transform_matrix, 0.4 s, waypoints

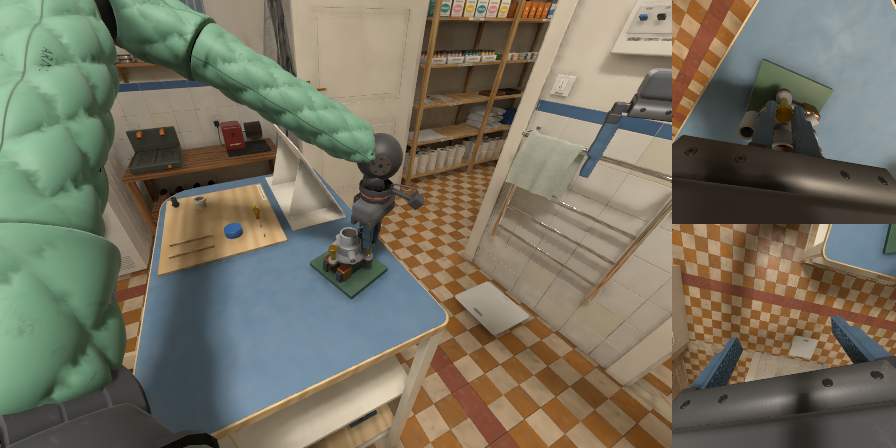R 598 -189 1215, 0 0 -100, 24 97 0, 110. L 613 177 969, 0 1 -100, -98 20 0, 20. Base. Head 26 36. Camera 141 38 1371, 73 36 -59, 44 -90 0
right matrix: -0.970 0.242 -0.004 0.598 0.242 0.970 -0.002 -0.189 0.003 -0.003 -1.000 1.215; gripper: 0.110
left matrix: -0.196 -0.981 0.003 0.613 -0.981 0.196 0.008 0.177 -0.008 -0.001 -1.000 0.969; gripper: 0.020
base: 0.000 0.000 0.000
head: 0.451 0.621

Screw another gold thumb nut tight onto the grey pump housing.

right matrix: -0.973 0.232 0.000 0.598 0.232 0.973 -0.002 -0.190 0.000 -0.002 -1.000 1.215
left matrix: -0.199 -0.980 -0.005 0.613 -0.980 0.199 0.005 0.177 -0.004 0.006 -1.000 0.963; gripper: 0.010
